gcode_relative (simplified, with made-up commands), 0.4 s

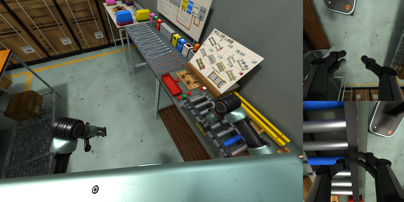R 354 -362 96, 2 -5 -100, -33 94 -5, 17, tips 0 -17 145, 12 17 146, -12 17 146. L 330 270 129, 21 0 -98, -15 99 -3, 36, tips 0 27 145, 12 -26 146, -12 -26 147. Base. Camera 122 -6 731, 56 -5 -83, -8 -100 0

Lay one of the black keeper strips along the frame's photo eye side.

T1 G91 G1 X1.0 Y1.5 Z-0.1 A0.0 B0.0 C0.0 S2.3
T2 G91 G1 X0.0 Y0.0 Z0.0 A0.0 B0.0 C0.0 S36.1
